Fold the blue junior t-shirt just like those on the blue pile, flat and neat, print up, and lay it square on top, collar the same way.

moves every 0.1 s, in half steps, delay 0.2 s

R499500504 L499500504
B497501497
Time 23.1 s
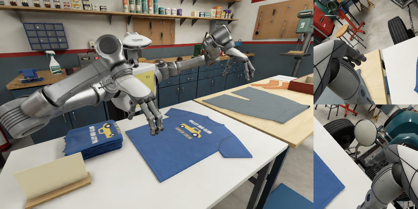C524 R490562351500600500575500433104t509490633i525612635m507613635r489613631e395555356 L605551441500600500425500566104t509510633i525388635m506387635r489387631e604538540

B488505490
B475511480
B463517471
R496492511 B455521463
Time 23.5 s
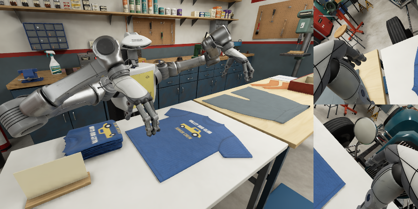C524 R486563353499600501573501432104t509490633i525612635m507613635r489613631e392555359 L602552440500600501427499568104t509510633i525388635m506387635r489387631e604537540

L499500506 B448524458
B445525455
B444526454
B446525455
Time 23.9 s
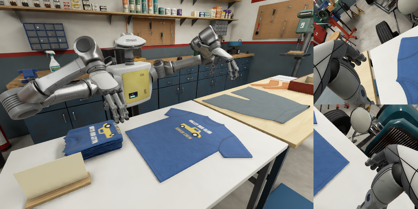C524 R459562372500600500565500424104t509490633i525612635m507613635r489613631e369555386 L585551445500600501435500576104t509510633i525388635m506387635r489387631e599537544

B450523459
B458519465
B467515472
B478510482
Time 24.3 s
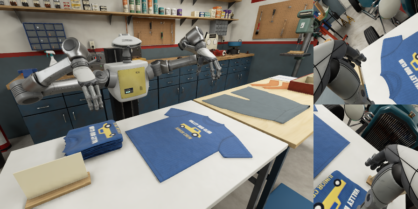C524 R433561396500600500554500416104t509490633i525612635m507613635r489613631e345555422 L567551453501600500445500584104t509510633i525388635m506387635r489387631e593538548

B490504492
hold
L502502500
hold
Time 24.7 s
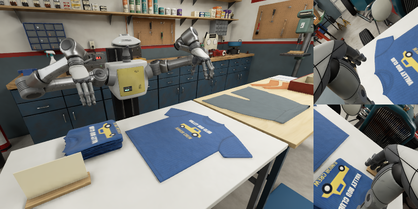C524 R424562405500600500551500414104t509490633i525612635m507613635r489613631e336555439 L561551455501600500449500586104t509510633i525388635m506387635r489387631e591538549

hold
hold
hold
hold
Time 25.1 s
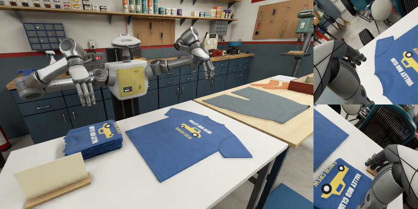C524 R424562405500600500551500414104t509490633i525612635m507613635r489613631e335555439 L561551455501600500449500586104t509510633i525388635m506387635r489387631e591538549

hold
R501494504e502504498 L501494504e495496477
R501480504e502492498 L501482506e495486477
R501466504e502480498 L501468506e495472477
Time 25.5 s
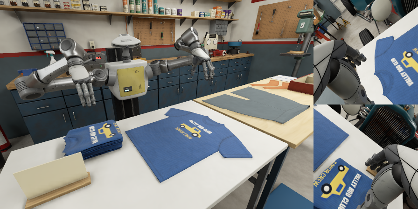C524 R424562404500600500551500414104t509490633i525612635m507613635r489613631e335555439 L561551455500600501449500586104t509510633i525388635m506387635r489387631e591538550

R501456504e503472495 L501458504e494464475
R501448504e505464495 L501448504e494456473
R503450504e503464495 L501450504e494456475
R503452506e502464498 L501454504e494456475
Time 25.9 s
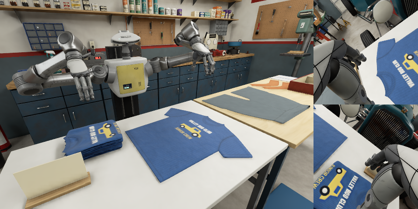C524 R424554404500600500551500414104t509490633i525612635m507613635r489613631e336549439 L561543455501600501449500586104t509510633i525388635m506387635r489387631e591531550

R501456506e502466498 L501460504e495460477
R501458504e502470498 L501460504e495462477
R501460504e502472498 L501460504e494464475
R503460504e502472498 L500462502e494464475
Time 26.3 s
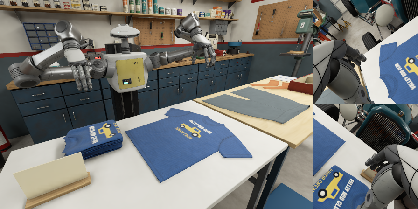C524 R424544405500600500551500414104t509490633i525612635m507613635r489613631e336539439 L561533455501600501449500586104t509510633i525388635m506387635r489387631e591521549

R503464504e502476498 L501468504e494468475
R501466504e502478498 L503468504e496470476
R501460504e502474498 L503462504e496464474
R501458504e502468498 L501458504e494460475
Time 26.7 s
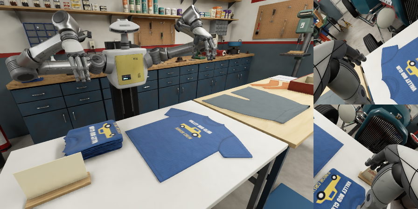C524 R424536404500600500551500414104t509490633i525612635m507613635r489613631e336530439 L561525455501600501449500586104t509510633i525388635m506387635r489387631e591513549

R501464504e502472498 L501464504e495464477
R503476504e500482498 L501478504e496474476
R503488504 L501492504
hold
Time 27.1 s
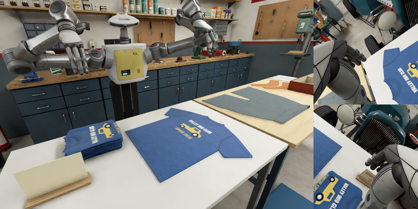C524 R424528404500600500551500414104t509490633i525612635m507613635r489613631e336522439 L561517455501600500449500586104t509510633i525388635m506387635r489387631e591504550

hold
hold
hold
R510502499t500501500i500499500m500498500r500498500 L504506501t500498500i500502500m500502500r500502500
R521508493t501505501i500495501m500495500r500495500 L509514493t501495501i500505501m500505500r500505500
